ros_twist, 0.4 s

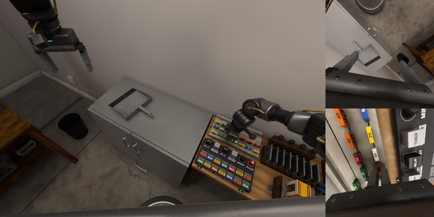R 482 -407 40, 0 0 -100, -83 55 1, 8. L 552 288 507, 0 0 -100, 0 100 0, 110. Base. Camera 125 -4 806, 62 -3 -79, -5 -100 0

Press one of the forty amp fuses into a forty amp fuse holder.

right_twist: {linear: {x: -0.028, y: 0.062, z: 0.102}, angular: {x: 0.00, y: 0.00, z: 0.00}}
right_gripper: {position: 0.000}
left_twist: {linear: {x: 0.000, y: 0.000, z: 0.000}, angular: {x: 0.00, y: 0.00, z: 0.00}}
left_gripper: {position: 0.110}
cmd_vel: {linear: {x: 0.000, y: 0.000}, angular: {z: 0.000}}
